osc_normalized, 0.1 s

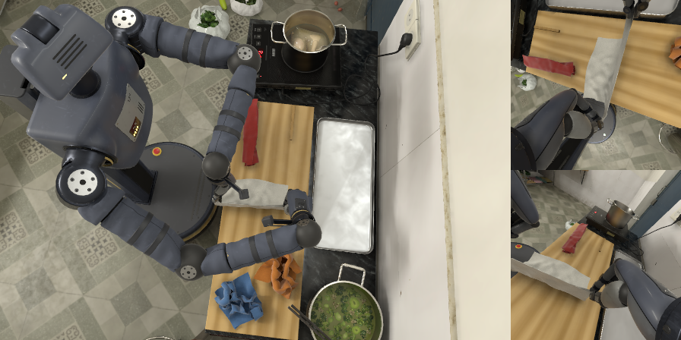R 579 -141 912, -18 0 -98, 0 100 0, 0, tips 12 41 125, 17 50 125, 6 45 63, -11 43 56, -22 42 51. L 358 -147 910, -36 -50 -78, -43 -66 62, 0, tips 16 -41 125, 16 -52 126, 6 -45 62, -10 -43 56, -22 -42 51. Base. Camera 507 -388 2007, -4 30 -95, 99 14 1

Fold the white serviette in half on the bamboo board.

[-0.001, -0.040, -0.042, 0.000, 0.000, 0.000, 0.99, 0.000, 0.000, 0.000, 0.000, 0.000, 0.000, 0.000, 0.000, 0.000, 0.000, 0.000, 0.000, 0.000, 0.000, 0.000, 0.001, -0.038, -0.043, 0.000, 0.000, 0.000, 1.00, 0.000, 0.000, 0.000, 0.000, 0.000, 0.000, 0.000, 0.000, 0.000, 0.000, 0.000, 0.000, 0.000, 0.000, 0.000, 0.000, 0.000, 0.000]
